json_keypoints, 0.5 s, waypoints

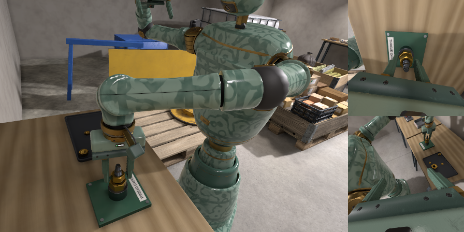R 301 -239 389, 13 77 -62, 98 -20 -4, 110. L 625 203 79, 1 1 -100, 98 -21 1, 42. Camera 763 568 476, -53 -69 -50, -83 54 13
{"right": {"points": [285.5, -332.0, 463.3, 237.7, -226.3, 391.5, 364.9, -252.4, 385.9]}, "left": {"points": [624.2, 202.3, 198.9, 655.7, 196.5, 79.2, 594.8, 209.9, 78.7]}}

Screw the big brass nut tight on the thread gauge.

{"right": {"points": [285.5, -332.1, 463.2, 237.6, -226.4, 391.4, 364.9, -252.5, 385.9]}, "left": {"points": [623.8, 201.3, 199.7, 644.9, 227.1, 80.3, 605.5, 178.8, 79.1]}}
